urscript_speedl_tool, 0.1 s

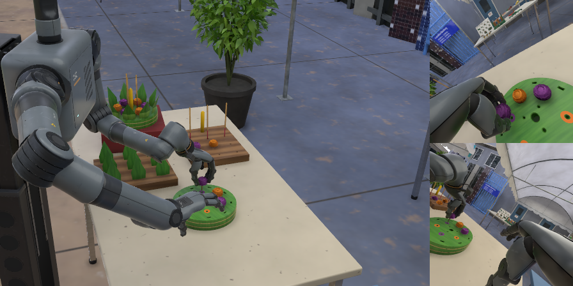R -20 866 1194, 31 87 39, 69 -49 54, 96, tips 17 -13 122, 29 106 123, 6 107 125, -18 107 121. L -15 948 1522, 1 100 -3, -78 -1 -62, 27, tips 17 -25 123, 26 -69 124, 6 -69 125, -14 -42 56. Base. Camera 1038, 1 47 88, 100 -3 0

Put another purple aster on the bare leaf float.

speedl(in_tool([0.000, 0.000, 0.000, 0.00, 0.00, 0.00]), a=5) # right
rq_move(0) # right
set_thumb([0.000, 0.000, 0.000]) # right
set_index([0.000, 0.000, 0.000]) # right
set_middle([0.000, 0.000, 0.000]) # right
set_ring([0.000, 0.000, 0.000]) # right
speedl(in_tool([0.004, -0.001, 0.020, -0.05, -0.03, 0.04]), a=5) # left
rq_move(222) # left
set_thumb([0.000, 0.000, 0.000]) # left
set_index([0.000, 0.000, 0.000]) # left
set_middle([0.000, 0.000, 0.000]) # left
set_ring([0.000, 0.000, 0.000]) # left
set_base([0.000, 0.000, 0.00])
